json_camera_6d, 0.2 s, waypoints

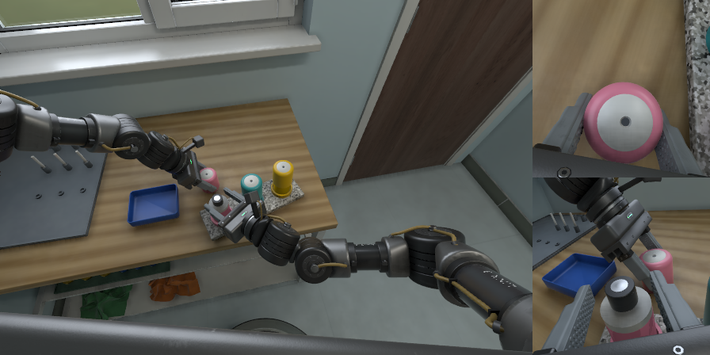R -123 59 667, -72 -39 57, 67 -60 44, 56. L -178 8 808, 49 37 79, 32 77 -55, 57. Base. Camera 691, 0 -58 -81
{"right": {"position": [-0.123, 0.059, 0.667], "rotation": [-0.178, -0.698, -0.694, 0.668, -0.603, 0.436], "gripper": 0.056}, "left": {"position": [-0.178, 0.008, 0.808], "rotation": [0.811, -0.523, -0.261, 0.318, 0.770, -0.553], "gripper": 0.057}, "base": [0.000, 0.000, 0.000]}

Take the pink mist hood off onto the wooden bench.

{"right": {"position": [-0.124, 0.059, 0.667], "rotation": [-0.177, -0.698, -0.694, 0.668, -0.603, 0.436], "gripper": 0.016}, "left": {"position": [-0.178, 0.008, 0.808], "rotation": [0.811, -0.523, -0.261, 0.319, 0.770, -0.553], "gripper": 0.078}, "base": [0.000, 0.000, 0.000]}
